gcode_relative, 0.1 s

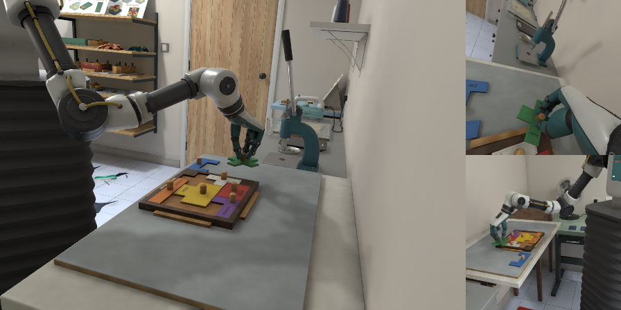R 500 -377 933, 1 0 -100, 99 12 1, 7, tips 15 35 125, 24 57 126, 6 58 125, -10 42 58, -21 41 52. Base. Camera 11 -1118 1204, 50 81 -30, 86 -50 8

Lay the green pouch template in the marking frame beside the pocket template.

G91 G1 X-15.7 Y2.0 Z0.8 A0.4 B0.1 C-6.9 S0.0
